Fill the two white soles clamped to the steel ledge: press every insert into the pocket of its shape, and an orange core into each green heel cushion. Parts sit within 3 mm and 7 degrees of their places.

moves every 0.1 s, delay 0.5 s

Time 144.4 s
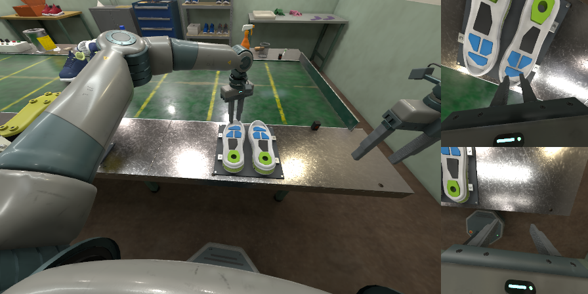C550 R610588314500600500599500487088e661525246 L514611389500600500411500455028e439532349 E508549

L413470484499487500500
L412484484499487501500
L412493484499487501511e432502467
L411498484499487501500e434506464
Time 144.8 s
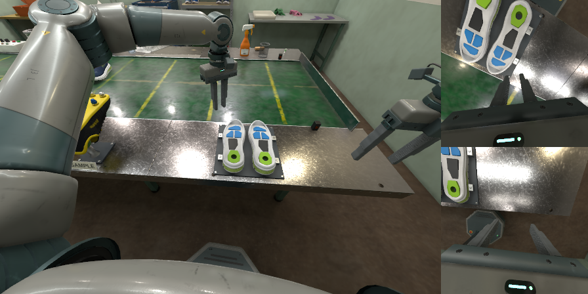C550 R610588314500600500599500487088e662525246 L491590386500600501417501445028e417519342 E508549

L412499484499488500500e437509462
L412500484499488500500e440513460
L413500484499488500500e444515458
L414500484500487501500e449517457
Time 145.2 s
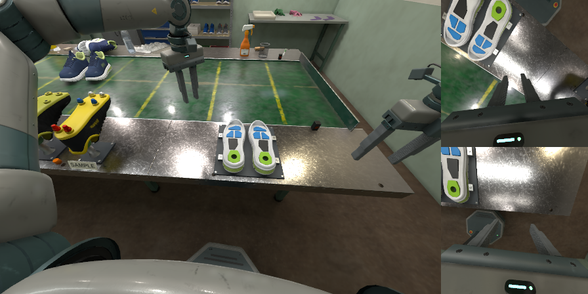C550 R610588314500600500599500486088e662525246 L459582380500600501427501432046e392516332 E508549

L414500484500487501500e453518456
L414500484500487501500e457519456
L413499484499487500500
L413500484499488501500
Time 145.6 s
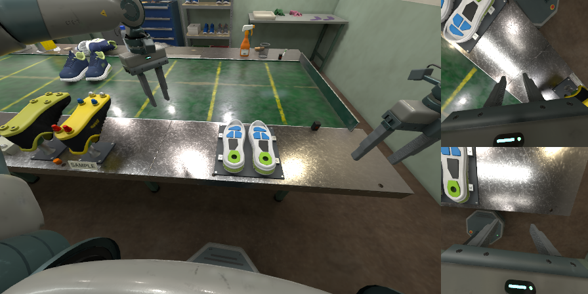C550 R610589314500600500599500486088e662525246 L434582376501600500436501423046e371520318 E508549

L414500484500488501500
L414500484500488501500
L414500484500487501500
L414499484500487501500
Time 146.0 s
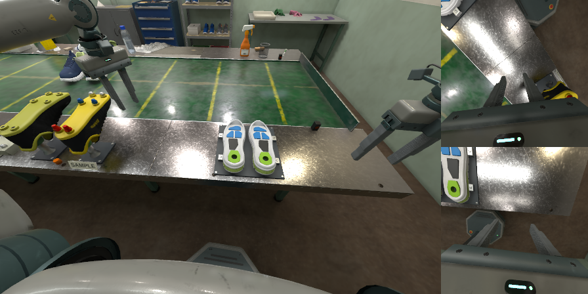C550 R610589314500600500599500486088e662525247 L402583370501600500450501414046e355527302 E508549

L414499484500487501500e486513473
L415499485500488501500
L416500485500488501500
L424505486500489501500
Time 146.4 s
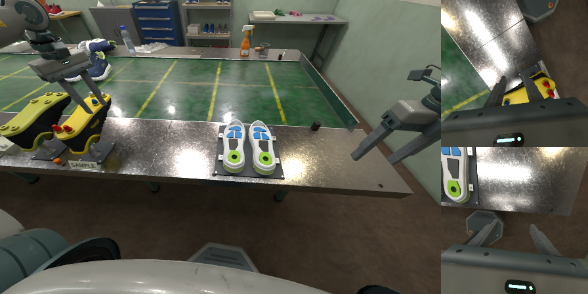C550 R610589314500600500599500487088e662525247 L377583366501600500461500408046e346535289 E508549

L435511488500490501500
L453525491500493501500
L469538495500495502500
L484551497
